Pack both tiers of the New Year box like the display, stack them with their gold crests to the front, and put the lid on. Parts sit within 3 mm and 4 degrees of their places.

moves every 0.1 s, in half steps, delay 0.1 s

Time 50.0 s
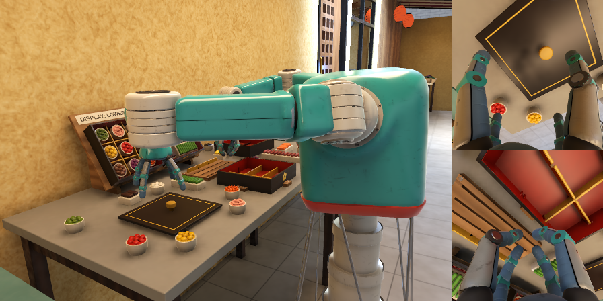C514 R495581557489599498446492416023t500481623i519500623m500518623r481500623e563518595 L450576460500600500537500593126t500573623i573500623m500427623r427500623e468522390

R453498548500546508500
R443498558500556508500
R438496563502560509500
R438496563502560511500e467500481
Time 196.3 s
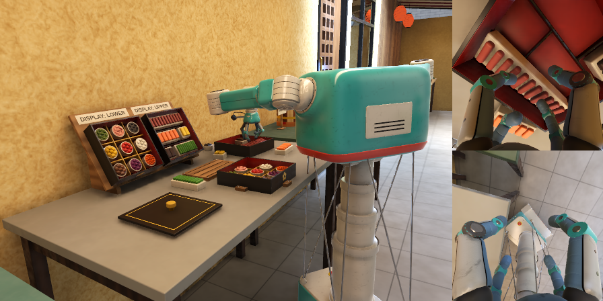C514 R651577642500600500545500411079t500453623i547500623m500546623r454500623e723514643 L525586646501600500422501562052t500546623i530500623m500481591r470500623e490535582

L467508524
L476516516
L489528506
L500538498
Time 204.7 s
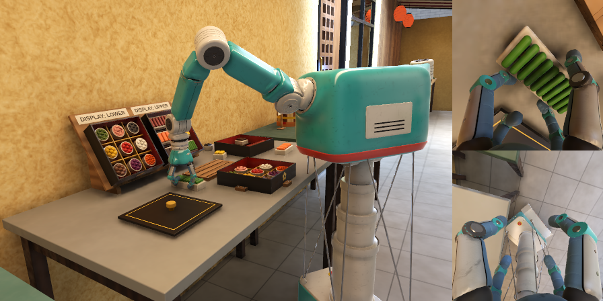C514 R651577642500600500545500411079t500453623i547500623m500546623r454500623e723514642 L456599524499600500553500585080t500574623i530500623m500481591r470500623e489488493

Lt500494501
Lt500489501
Lt500489500
Lt500489499
Lt500487498i500500501
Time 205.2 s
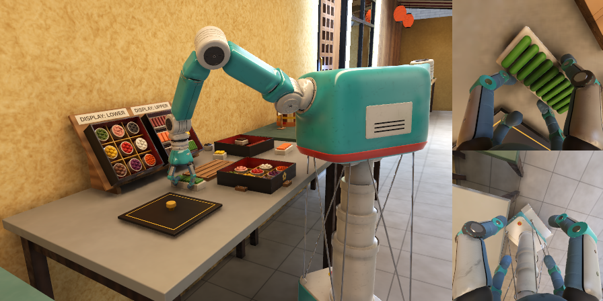C514 R651577642500600500545500411079t500453623i547500623m500546623r454500623e723514642 L456599524499600500553500585071t500565624i530500623m500481591r470500623e489488493

Lt500485498
Lt500485499
Lt500485502i499500501
Lt500485505r499500501
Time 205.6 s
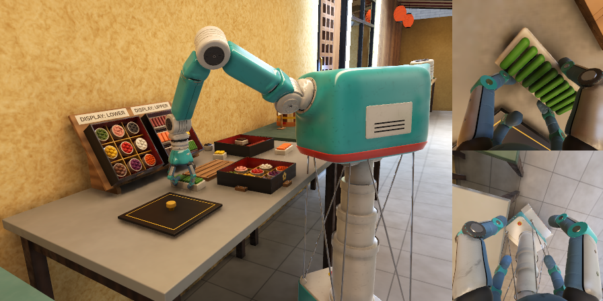C514 R651577642500600500545500411079t500453623i547500623m500546623r454500623e723514642 L456599524499600500553500585067t500561620i530500623m500481591r470500623e489488493

Lt500486506
hold
hold
hold
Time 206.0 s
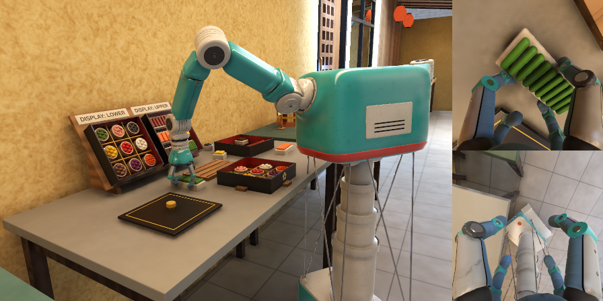C514 R651577642500600500545500411079t500453623i547500623m500546623r454500623e723514642 L456599524499600500553500585067t500562624i530500624m500481591r470500624e489488493

L500490500
L500478500
L502458502
L503440505500502500500e529480477
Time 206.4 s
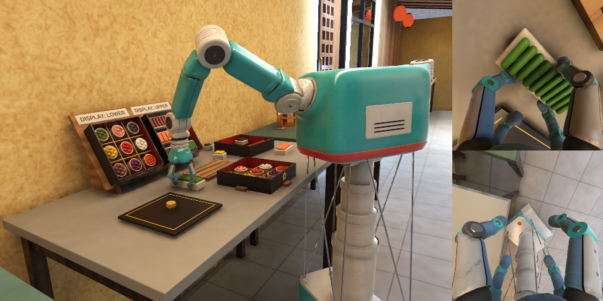C514 R651577642500600500545500411079t500453623i547500623m500546623r454500623e723514642 L456597524499600500553500585067t500562625i530500624m500481591r470500624e490487492

L507416518500508500500
L511404537500514500500
L517420555500520498500
L521446566500524498500
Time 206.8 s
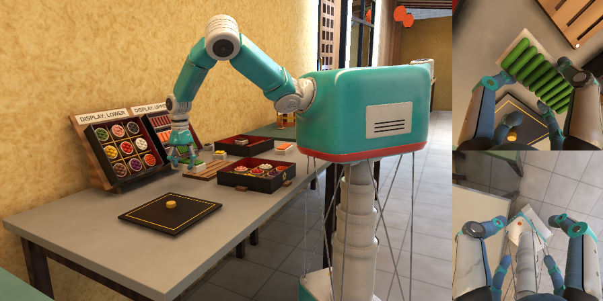C514 R651577642500600500545500411079t500453623i547500623m500546623r454500623e723513642 L458580528499600500558501582067t500562625i530500624m500481591r470500624e498481487

L517472557500520500500
L513488546500516500500
L515496548500518498500
L517498557500520500500
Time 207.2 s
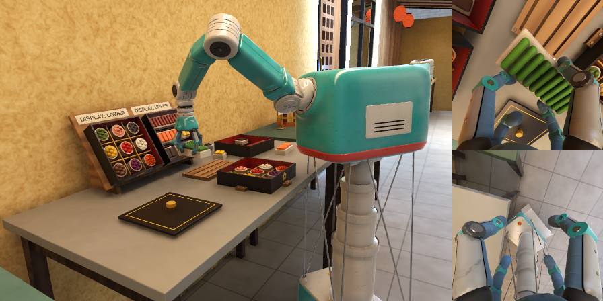C514 R651577642500600500545500411079t500453623i547500623m500546623r454500623e723514643 L462573541499600500570501572067t500562625i530500624m500481591r470500624e496482489

L524498581500528500500
L530498600502536498500
L530498602502536498500
L528498592500532500500
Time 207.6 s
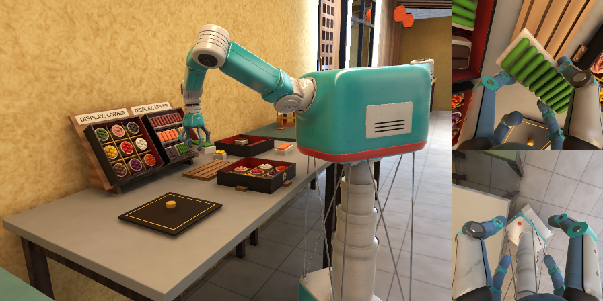C514 R651577642500600500545500411079t500453623i547500623m500546623r454500623e723514642 L467573558500600500584500555067t500562625i530500624m500481591r470500624e487489495

L523496568500526500500
L517496548502518500500
L515496546502516500500
L517498557500520498500
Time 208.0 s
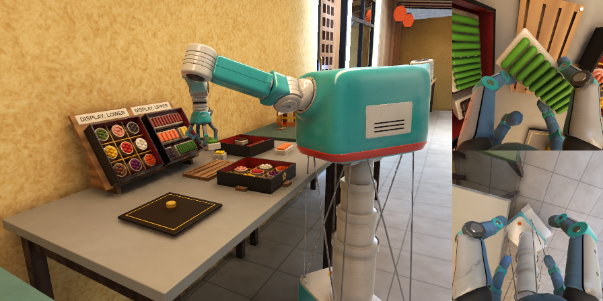C514 R651577642500600500545500411079t500453623i547500623m500546623r454500623e723513642 L472573574499600500593501537067t500562625i530500624m500481591r470500624e478499505

L524498581500530498500
L530498600500536500500e467564591
L532498603500536500500e477556601
L530496592500534500500e487548591
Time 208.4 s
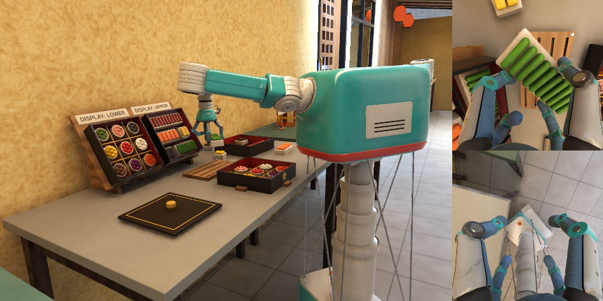C514 R651577642500600500545500411079t500453623i547500623m500546623r454500623e723513642 L477573591500600500599500517067t500562625i530500624m500481591r470500624e471511519

L523496568502526500500e496536571
L515496548502518500500e500522549
L515498546500516500500e502518549
L517498557500520500500
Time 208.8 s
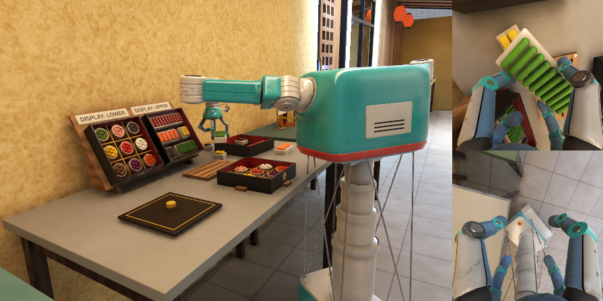C514 R651577642500600500545500411079t500453623i547500623m500546623r454500623e723513642 L482573608500600500600500496067t500562625i530500624m500481591r470500624e470519536

L523496578500528500500
L531496598502536500500
L537498610502540500500
L536498614500542500500
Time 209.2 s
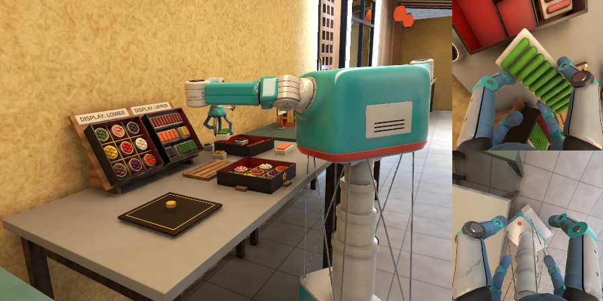C514 R651577642500600500545500411079t500453623i547500623m500546623r454500623e723513643 L487573625500600500597500475067t500562625i530500624m500481591r470500624e473524554

L534498613500542500500
L533500607502538500500
L528514583502530500500
L517530557500522500500
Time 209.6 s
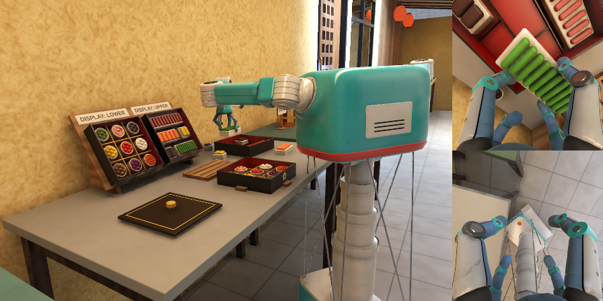C514 R651577642500600500545500411079t500453623i547500623m500546623r454500623e723513642 L495574650500600500584500446067t500562625i530500624m500481591r470500624e486526578

L508534528
L502526509502504500500
L500514500
hold
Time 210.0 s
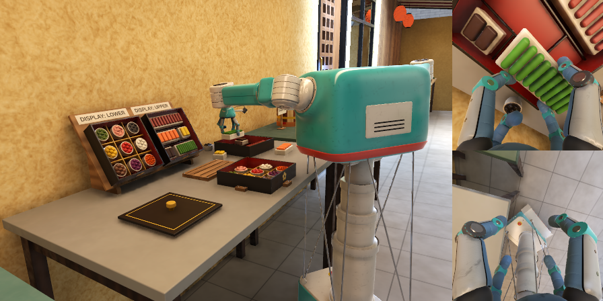C514 R651577642500600499545500411079t500453623i547500623m500546623r454500623e723513642 L498581658499600500578500438067t500562625i530500624m500481591r470500624e493529586

hold
hold
L493500505
L488506510
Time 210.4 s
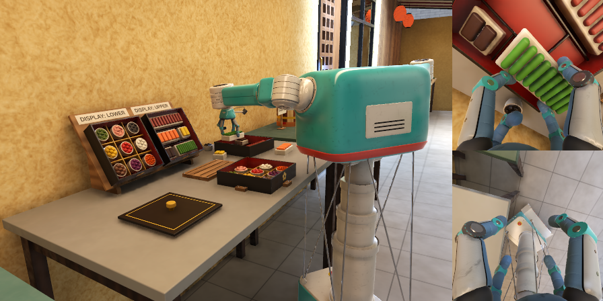C514 R651577642500600500545500411079t500453623i547500623m500546623r454500623e723513642 L497581659499600500578501438067t500562625i530500624m500481591r470500624e493529586

L487520512
L490532508
L495534503498500500500
L498530500
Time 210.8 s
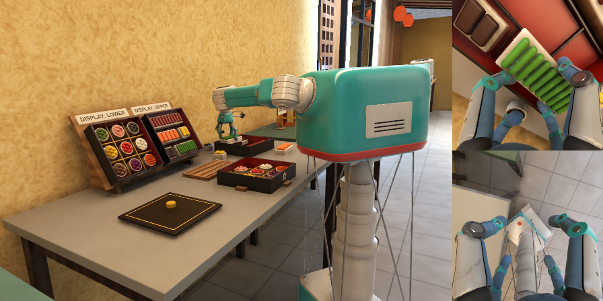C514 R651577642500600499545500411079t500453623i547500623m500546623r454500623e723513642 L495588661500600500578500438067t500562625i530500624m500481591r470500624e496532588

L500524500
L500516498
L500506498
hold
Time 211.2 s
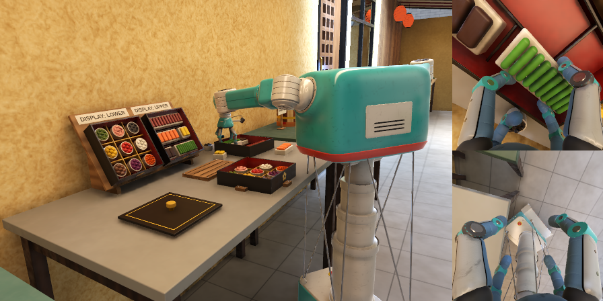C514 R651577642500600499545500411079t500453623i547500623m500546623r454500623e723513642 L495593661500600499578500438067t500562625i530500624m500481591r469500624e498534589

hold
hold
L502498500
hold
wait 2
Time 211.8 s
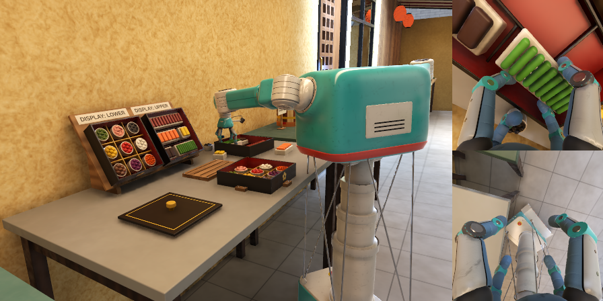C514 R651577642500600499545500411079t500453623i547500623m500546623r454500623e723513642 L495593662500600499578499438067t500562625i530500624m500481591r469500624e498535589

Lt500510498i500500498r501500498
Lt500512497i501500497r502500497
Lt500513496i503500497r502500497
Lt500510497i502500499r501500499
L500498498502502500500t500507498i501500501r499500501
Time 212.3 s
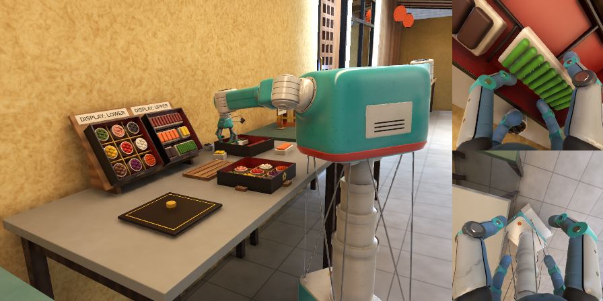C514 R651577642500600499545500411079t500453623i547500623m500546623r454500623e723513642 L495593662500600499578500438078t500572622i530500622m500481591r471500622e498535589

Lt500499501i499500502
L500496498500500500500t500495502i498500502
Li497500502
Lt500497501i496500502r500500501
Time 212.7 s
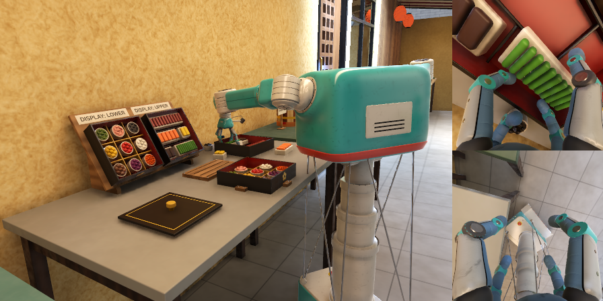C514 R651577642500600499545500411079t500453623i547500623m500546623r454500623e723513642 L495593662500600500578500437081t500576622i531500623m500481591r470500622e498535589

hold
Li497500500
Li499500498
L500496498i501500498
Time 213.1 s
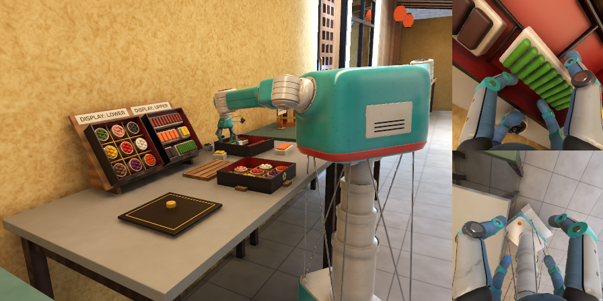C514 R651577642500600499545500411079t500453623i547500623m500546623r454500623e723513642 L495593662500600500578500437078t500573622i527500625m500481591r470500623e498535589

L500484498i503500499
L500470498
L500464498t500498500
L500466498
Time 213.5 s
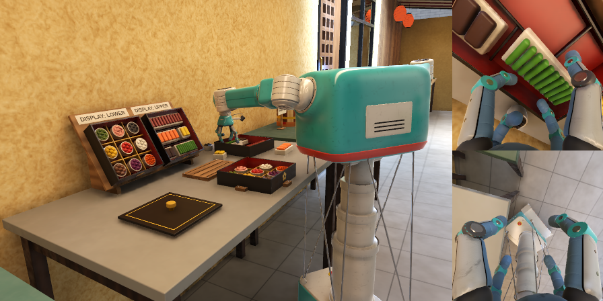C514 R651577642500600499545500411079t500453623i547500623m500546623r454500623e723513642 L495589662500600500578500437078t500573622i529500623m500481591r470500623e497533589

L500478500t500498500
hold
Lt500499501
hold
Lt500492501
Lt500483501
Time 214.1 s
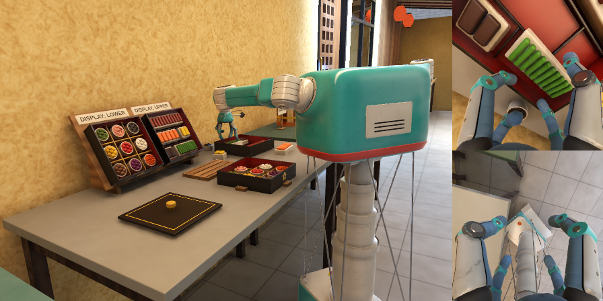C514 R651577642500600499545500411079t500453623i547500623m500546623r454500623e723513642 L495586662500600500578500437075t500570623i530500623m500481591r470500623e497531589

Lt500484501
Lt500484499
hold
hold
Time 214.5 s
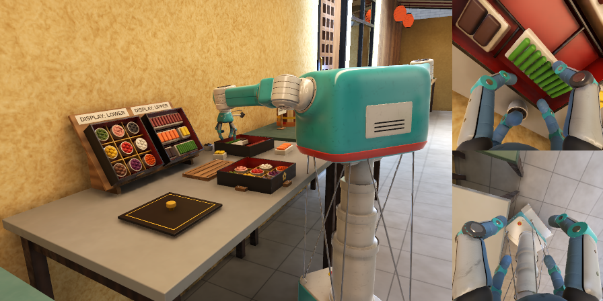C514 R651577642500600499545500411079t500453623i547500623m500546623r454500623e723513642 L495586662500600500578500437058t500552624i530500623m500481591r470500623e497531589

hold
hold
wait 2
L510496492
L520496482
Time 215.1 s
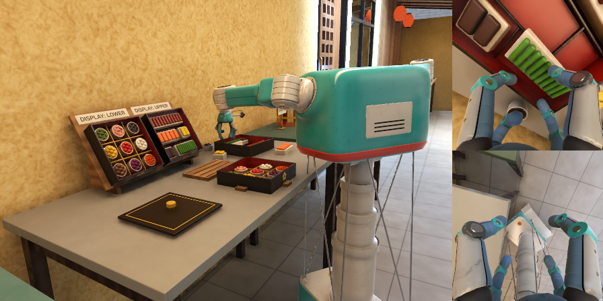C514 R651577642500600499545500411079t500453623i547500623m500546623r454500623e723513642 L495586662500600500578500437052t500546623i530500623m500481591r470500623e497531589

L535494470
L546494463500502500500
L547496461
L542498464
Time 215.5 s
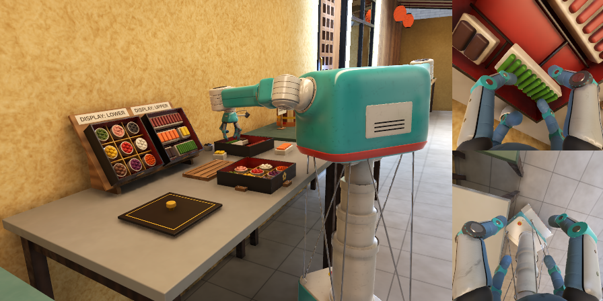C514 R651577642500600499545500411079t500453623i547500623m500546623r454500623e723513642 L502586656499600500577500437052t500546623i530500623m500481591r470500623e492532584

L534506472
L524516481
L510530490
L500538498
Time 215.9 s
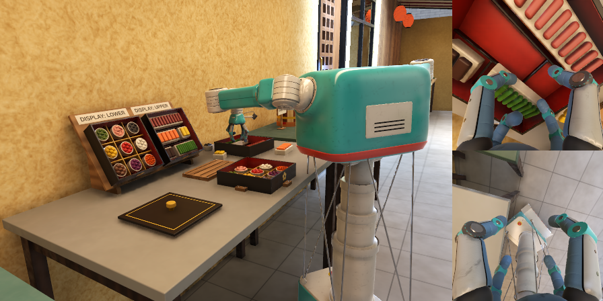C514 R651577642500600499545500411079t500453623i547500623m500546623r454500623e723513643 L509588650499600500577500436052t500546623i530500623m500481591r470500623e489533580

L495532503
L491522506
L488510508
L488502508
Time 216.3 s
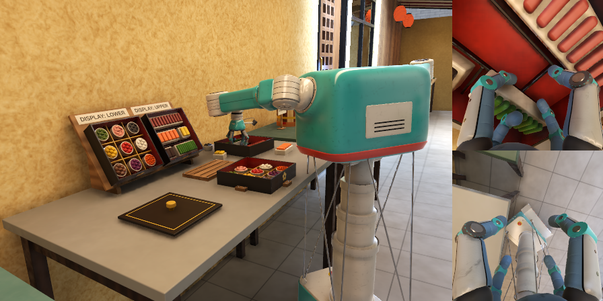C514 R651577642500600499545500411079t500453623i547500623m500546623r454500623e723513642 L508595651500600500577500436052t500546623i530500623m500481590r470500623e489537581

L488500508
L488500508
L491500506r500500499
L493498505
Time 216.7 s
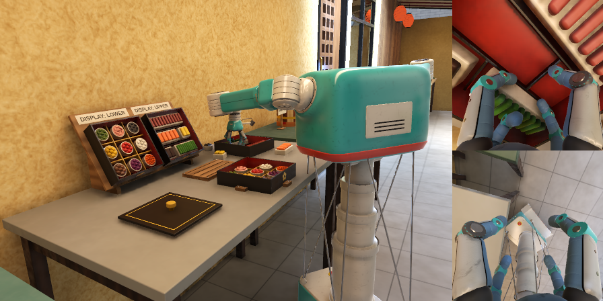C514 R651577642500600500545500411079t500453623i547500623m500546623r454500623e723513642 L506595653500600500577500437052t500546623i530500623m500481590r470500623e491537582

hold
hold
Lr500500501
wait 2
L503490496
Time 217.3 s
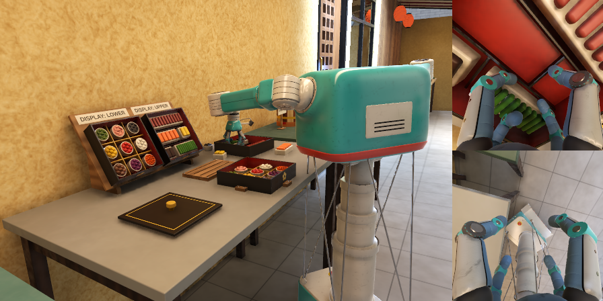C514 R651577642500600499545500411079t500453623i547500623m500546623r454500623e723513642 L505595653500600500577500436052t500546623i530500623m500481591r470500623e491537582

L505482495
L505464495
L502448498
L502442498
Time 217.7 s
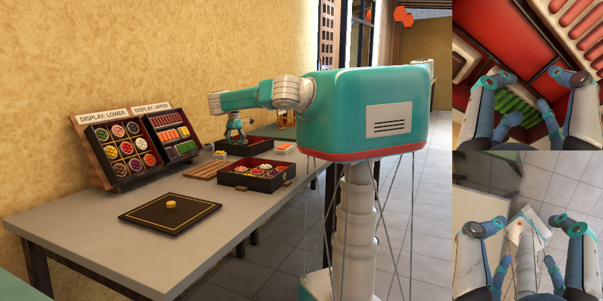C514 R651577642500600499545500411079t500453623i547500623m500546623r454500623e723513642 L505592653500600500577500436052t500546623i530500623m500481591r470500623e490535582

L500446498
L500458500
L500472500
L500486498
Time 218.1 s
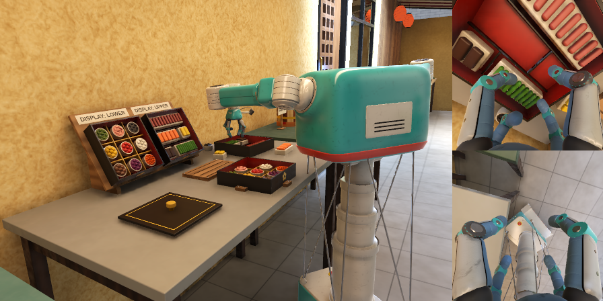C514 R651577642500600500545500411079t500453623i547500623m500546623r454500623e723513642 L506581653500600500577500436052t500546623i530500623m500481591r470500623e490529582

L500494498
hold
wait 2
Lt500504501i506500502m500497510r494500502
Lt500512502i520500503m500483526r480500503
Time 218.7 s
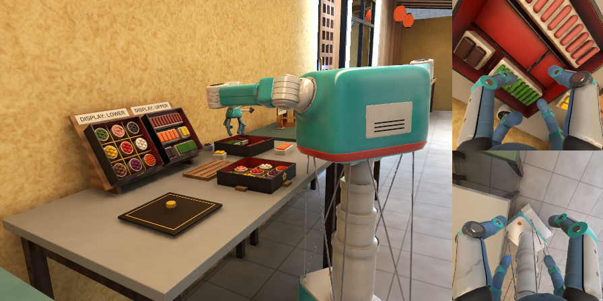C514 R651577642500600499545500411079t500453623i547500623m500546623r454500623e723513642 L506579653500600500577500436052t500546623i530500623m500481591r470500623e490529582

Lt500521501i534500502m500460532r466500502
Lt500519500i536500498m500452522r464500498
Lt500512499i526500496m500464508r474500496
Lt500507498m500479499
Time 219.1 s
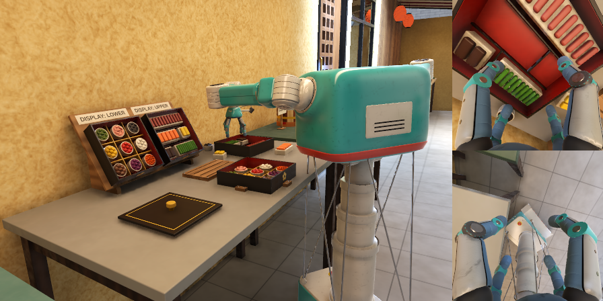C514 R651577642500600499545500411079t500453623i547500623m500546623r454500623e723513642 L506579653500600500577500436104t500566625i559500627m500448624r441500627e490529582

Lr494500498
hold
Lt500501500
L500494498t500494500i495500500m500505500r505500500
